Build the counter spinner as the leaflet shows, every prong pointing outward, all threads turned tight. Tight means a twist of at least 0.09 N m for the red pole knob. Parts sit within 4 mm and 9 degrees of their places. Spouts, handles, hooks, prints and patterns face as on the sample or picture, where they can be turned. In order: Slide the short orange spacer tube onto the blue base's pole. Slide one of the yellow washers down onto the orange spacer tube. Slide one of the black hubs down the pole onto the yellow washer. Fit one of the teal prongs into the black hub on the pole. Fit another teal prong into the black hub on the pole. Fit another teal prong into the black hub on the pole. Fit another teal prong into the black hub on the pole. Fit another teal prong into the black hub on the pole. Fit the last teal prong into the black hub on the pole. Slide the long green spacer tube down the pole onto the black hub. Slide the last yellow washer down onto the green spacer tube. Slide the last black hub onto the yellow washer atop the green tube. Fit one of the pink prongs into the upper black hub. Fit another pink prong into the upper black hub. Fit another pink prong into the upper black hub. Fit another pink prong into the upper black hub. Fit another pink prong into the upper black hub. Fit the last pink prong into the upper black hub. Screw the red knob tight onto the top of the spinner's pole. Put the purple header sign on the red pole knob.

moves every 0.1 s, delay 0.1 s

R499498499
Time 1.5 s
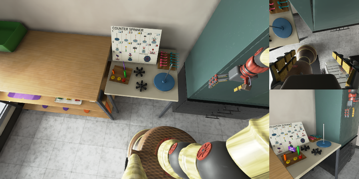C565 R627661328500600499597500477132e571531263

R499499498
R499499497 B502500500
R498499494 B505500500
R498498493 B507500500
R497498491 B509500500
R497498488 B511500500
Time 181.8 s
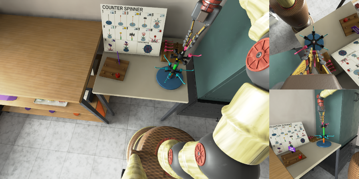C565 R566614367488598483417500556012e556532276

R500509498
R500510497
R500512497
R500513497
R500514497
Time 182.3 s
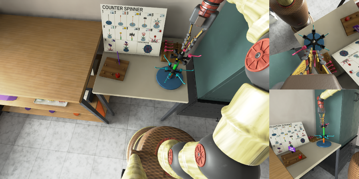C565 R566619367488598483417500556012e556532277

R500518497
R500519496
R500520497
hold
R500513497
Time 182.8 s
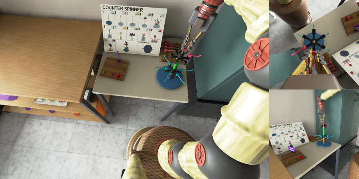C565 R566621368488598484417500556013e556533278

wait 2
R500511497
R500509497499501500500
R500504497
R501499497499502500500
R503497496500507500500
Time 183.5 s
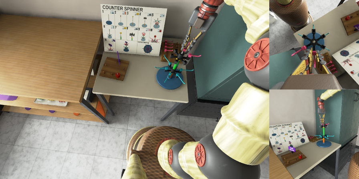C565 R566621367488598484418500557013e556533277

R504497495500513500500
R505497493500516500500
R506497493500518500500
R505497492500518500500
R505498492500518500500
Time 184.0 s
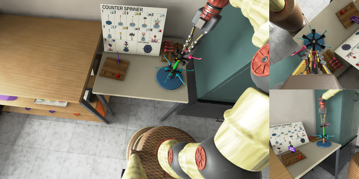C565 R568620365485598487433500574013e557531273

R504499492499518500500
R504498492499518500500
R503498492499518500500
R503498492500518501500
R503498492500518501500
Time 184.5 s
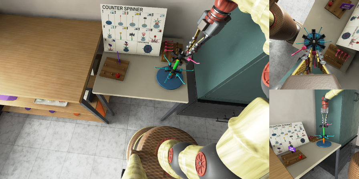C565 R570620361482598492462500593013e557530267

R502498492500518500500
R501498492500518500500
R501499492500517500500
R501499492500515500500
R500499493499513500500
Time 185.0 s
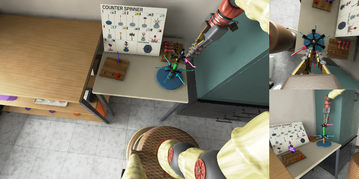C565 R571620358480598499495500600013e556528260

R500498496500508500500
R501498497500504500510
R501498498500501500506
hold
hold
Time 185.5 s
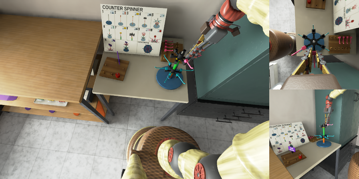C565 R571620356481598502509500600014e555528257

hold
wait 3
R500497499
R500495499
R501489499
R501484500
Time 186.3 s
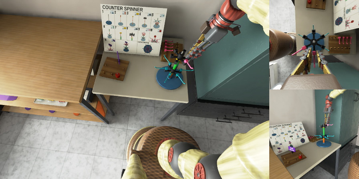C565 R571619356481598502509500600019e555528257

R500484509
R499489521
R499499534
R499509542500501501500
R498518544
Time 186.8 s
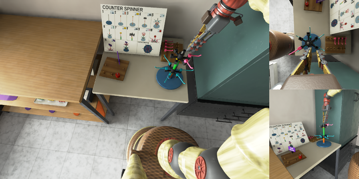C565 R570614365481598501509500600019e556529265

R497523542
R493530537501501500500
R489535533501502500500
R488538530
R487539530501501501500
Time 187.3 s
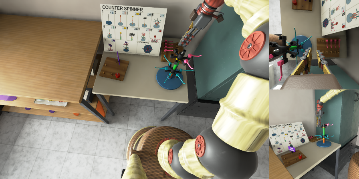C565 R567629387480598501511501599019e559537285

R487540530501501501500
R488540529
R488537528
R489534527
R491527521
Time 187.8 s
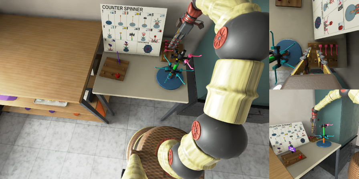C565 R560650403480598500512502599019e559549303

R493520515
R497510508
R499504503
R500500500501501500500
hold
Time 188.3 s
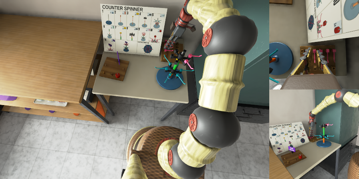C565 R557661410480598501512501599019e559556311

hold
hold
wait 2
R501500499
R501502499
R501507499
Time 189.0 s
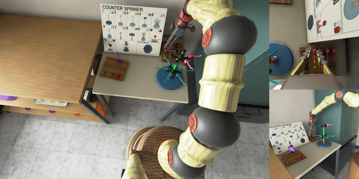C565 R557661411480598502512501599019e558556311

R501511499
R501514499
R500513499
R500508498
R500503498
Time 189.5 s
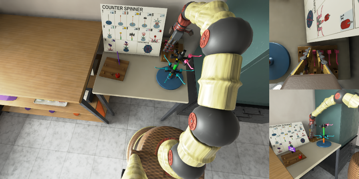C565 R557668410480598501512501599019e559558313

R501499499
hold
R501498499500500500481
hold
hold
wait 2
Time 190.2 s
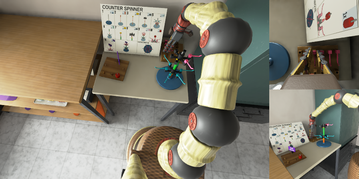C565 R557669410480598502512501599019e559558313

hold
hold
hold
hold
hold
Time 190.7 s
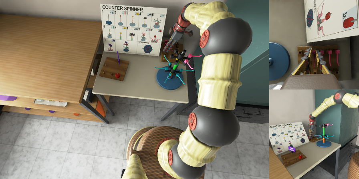C565 R557669410480598502512501599013e559558313

hold
hold
R501496499
R501493499
R501486499
R501480498
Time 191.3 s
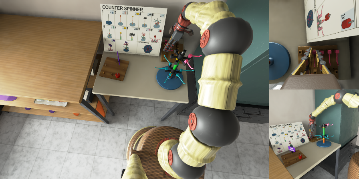C565 R557667410480598502512501599012e559558313

R502471496500498500500
R502466493500495500500
R503463488500490500500
R503465483499485500500
R504466480499482500500
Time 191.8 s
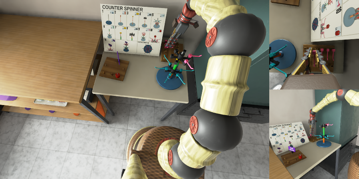C565 R558651407480598500502501600012e559552308

R504467478499481500500
R504467476499480500500
R504468475499480500500
R504469475499481500500
R504470475499481499500
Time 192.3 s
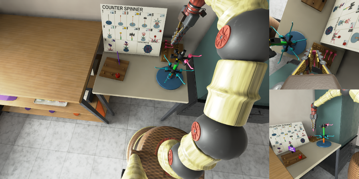C565 R560634395482598492467501594012e558545299

R505470475499480499500
R505470474499480499500
R506472472499481500500
R506473471499481500500
R507477470499481499500
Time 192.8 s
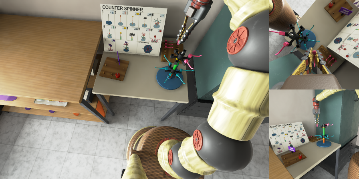C565 R562620382487598486436502577012e557538289

R507481469499482499500
R507487471500486500500
R507492474500491500500
R505497483
R503499492499499500500
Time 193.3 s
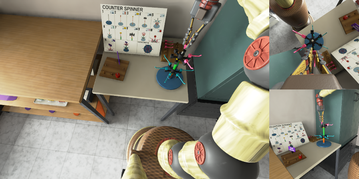C565 R566612368491598483419503558012e556532277

R501500497
hold
hold
hold
hold
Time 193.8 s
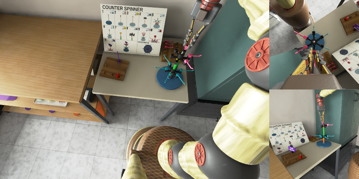C565 R566613367491598482419503558012e556532276

R501499499
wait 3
R501499499
R501500499
R501501499499500500500
R501503499
R501505499
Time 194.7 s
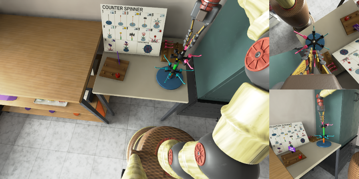C565 R566613367491598482419504558012e556532277

R501507498
R501508498
R501510498
R501512497
R500513497
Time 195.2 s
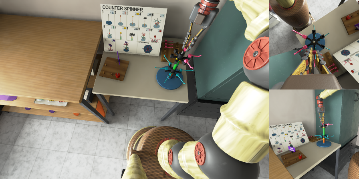C565 R566618367491598481419504558012e556533278

R500513497
R500517497
R500518497
R500518497
R500519497
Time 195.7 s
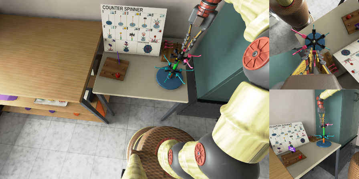C565 R566619368491598483419503558012e556533279

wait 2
R500516497
R500514497
R500508497
R501503497499501500500
R502499496499506500500
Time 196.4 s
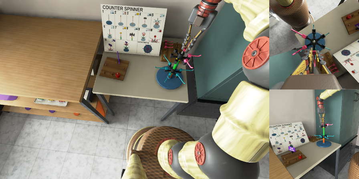C565 R566619368491598482419503558012e556533279

R504497495500511500500
R505496493500515500500
R506496492500517500500
R505497492500518500500
R505498492500518500500
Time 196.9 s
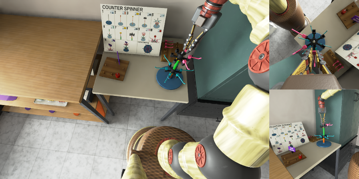C565 R568619365487598484433504574012e557532274

R504498492500518500500
R504498492500518500500
R503499492500518500500
R503499492500518500500
R502499492500518500500
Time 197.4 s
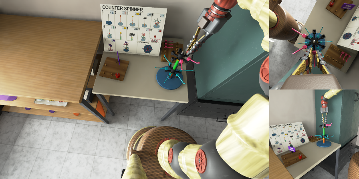C565 R570618362483598489462503592012e557530269

R502498492500518501500
R502498492500518501500
R501498492499518500500
R500498492499516500500
R500499494500513500500
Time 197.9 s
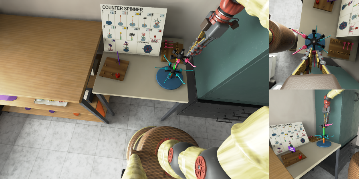C565 R571619358480598495495504600012e556528262

R500498495500508500500
R500498497500504500510
R501499499500501500507
R501499499
hold
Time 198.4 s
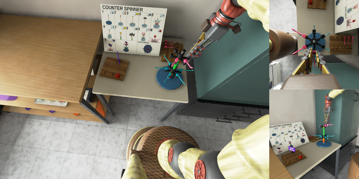C565 R571619356480598498509504600012e556528259

hold
hold
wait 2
R500497499
R500494499
R500489500
